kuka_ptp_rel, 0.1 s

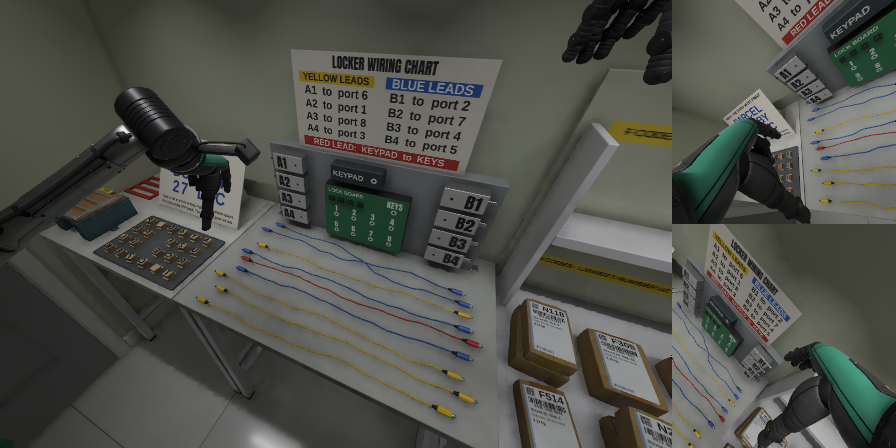R joints 107 51 -53 102 -101 111 -135, 446 -220 567, 0 0 -100, 100 0 0, 96, tips 15 -12 123, 21 106 124, 4 106 125, -13 107 122, -28 104 102. L joints 52 59 -36 118 43 -96 40, 499 295 312, 0 19 -98, -99 -12 -3, 72, tips 15 12 123, 15 -105 124, 6 -44 74, -10 -40 66, -21 -39 60. Torso joints 320. Base. Head 7 36. Camera 111 11 607, 77 10 -64, 13 -99 -1

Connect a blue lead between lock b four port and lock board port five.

R: PTP_REL {A1 0.01, A2 -0.03, A3 -0.02, A4 -0.05, A5 -0.02, A6 -0.01, A7 -0.02}
L: PTP_REL {A1 -3.99, A2 2.14, A3 0.32, A4 1.53, A5 -2.15, A6 2.20, A7 -0.40}
